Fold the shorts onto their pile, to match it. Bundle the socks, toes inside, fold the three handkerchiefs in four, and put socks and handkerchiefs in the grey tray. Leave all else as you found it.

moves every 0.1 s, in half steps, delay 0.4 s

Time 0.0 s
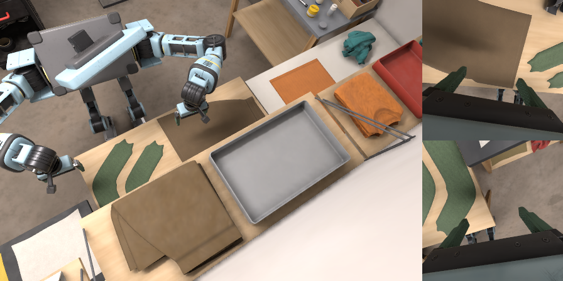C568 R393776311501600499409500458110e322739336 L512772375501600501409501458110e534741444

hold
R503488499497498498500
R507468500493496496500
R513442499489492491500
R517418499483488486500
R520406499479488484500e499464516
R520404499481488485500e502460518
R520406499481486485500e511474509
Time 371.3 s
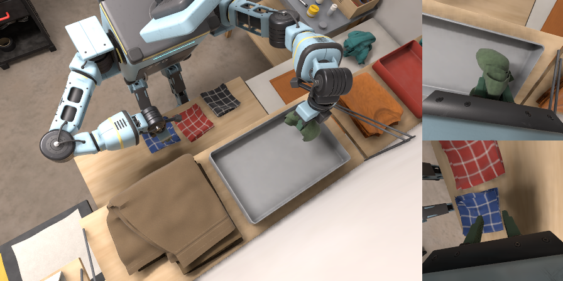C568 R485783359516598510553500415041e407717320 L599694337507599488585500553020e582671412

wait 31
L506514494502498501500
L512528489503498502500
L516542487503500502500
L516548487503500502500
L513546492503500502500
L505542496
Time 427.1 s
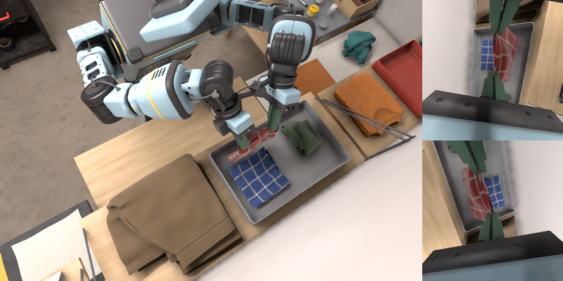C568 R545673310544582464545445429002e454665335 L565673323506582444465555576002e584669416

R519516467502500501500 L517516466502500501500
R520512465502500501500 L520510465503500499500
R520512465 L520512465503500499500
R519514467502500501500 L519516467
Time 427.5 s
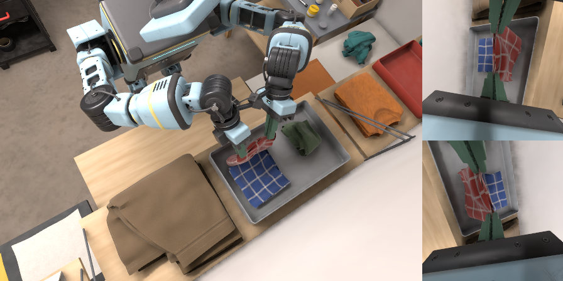C568 R546681307543583464545446429002e453670332 L566681320506582444465554576002e585673414

R520520470 L521520468
R520524470 L521522468502500501500
R519526472500500500500 L519526472
R516526472502500501500 L516526472
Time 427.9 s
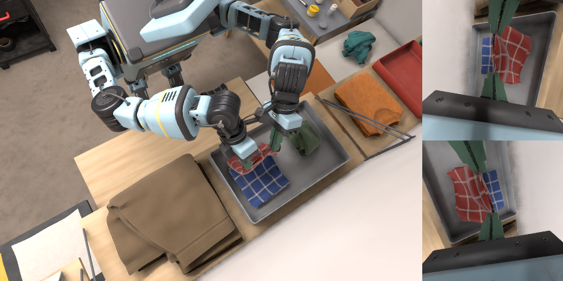C568 R550684299543584465545447428002e459672333 L571684312505584446465553578002e580674409

R515528474 L516530475500498500500
R515532477 L515532477502498501500
R513534480500500500500 L513534480502500501500
R511536483502500501500 L509536482
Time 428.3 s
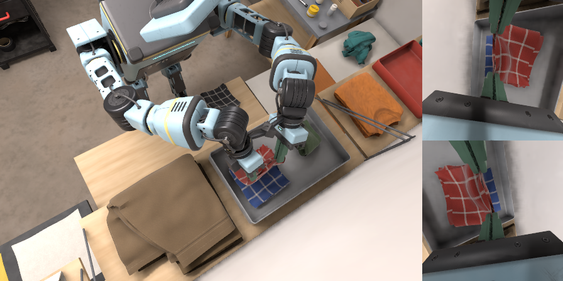C568 R555689292542584467546448428002e466675335 L575689305504585447465551578002e575677404

R510536485 L508538484
R509536487 L509538487
R505532489 L507530490
R503524495 L503524495
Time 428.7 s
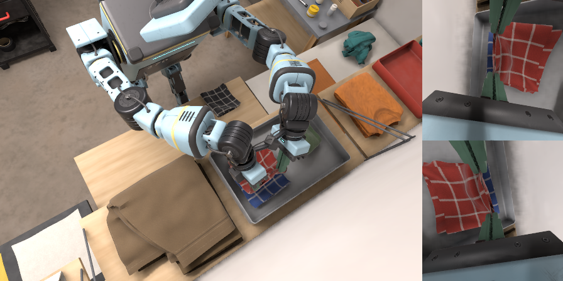C568 R558696287541585468546450427002e471679337 L578696300504585448464550579002e570680400

R501512498 L501510498
hold
hold
L500500500
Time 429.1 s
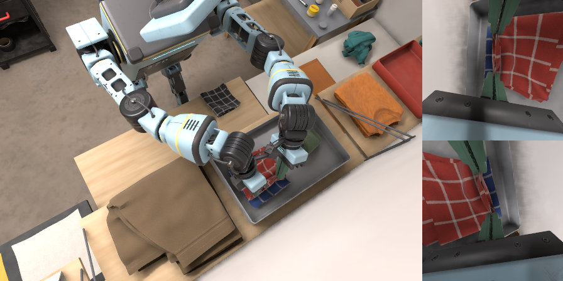C568 R560704284541585468547450427002e473683337 L580704297504585448465550579002e570684398

R500500500500500500506 L500500500500500500510
R501498498498500499500e497490501 L501500498498500499506
R503498495497500498512e497490501 L503498495497500498506
R504496493497500498500e499500502 L503496492497500498500
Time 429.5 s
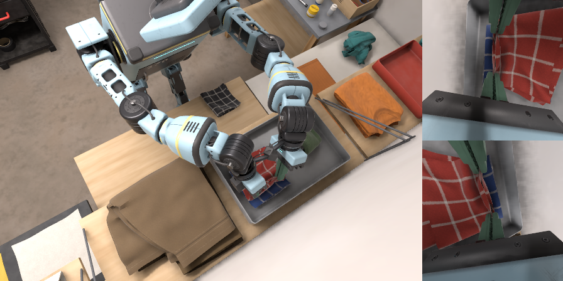C568 R560706284541585468546450427002e473684337 L580706297504585448464550579002e571684398

R504496493497500498509 L503494492497500498510
R504498493497500498500 L503498492496500499500
R504502493497500498500 L504504493496500499500
R503496495495500497500 L503498495497500498500
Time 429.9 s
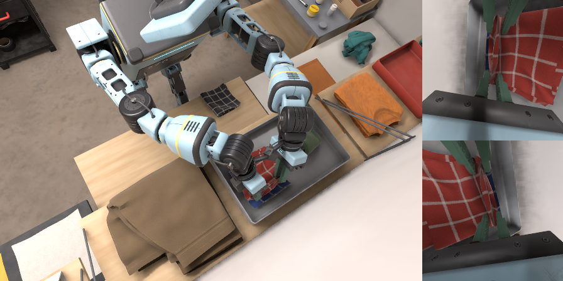C568 R560706283542584467546448428017e473683337 L581705296505584446465552578017e571685398

R502500497495500497500 L502500497497500498500
R503502492495500497500 L502500494494500498500
R505500489495500497500 L507500490492500497500
R509500487495502497500 L509498487493500496500
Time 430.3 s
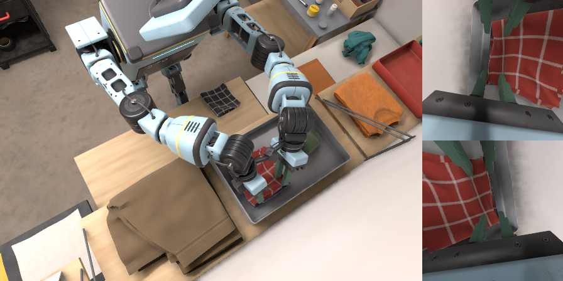C568 R561705282544583464545446429026e473683337 L582705295506582444466555576025e571684398

R509500487493500496500 L509498487495500497500
R508498488492500497500 L509498487494500498500
R506496487495500497500 L508496488494500498500
R506488494 L504490493497500498500
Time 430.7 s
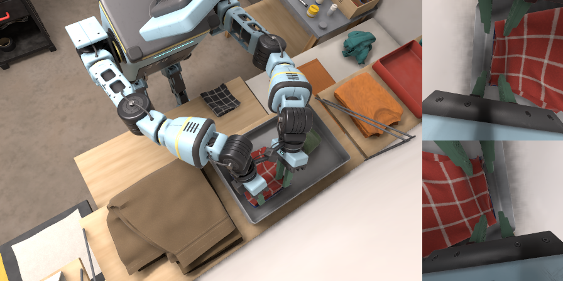C568 R562705280546580461543442431026e472684336 L582705293508580440467559574025e573685399

R500480500 L501480498
R495466508502500501500 L495468508502500501500
R489458517505500503500 L488458518505500503503
R483450530508500505500 L481450528509500504500
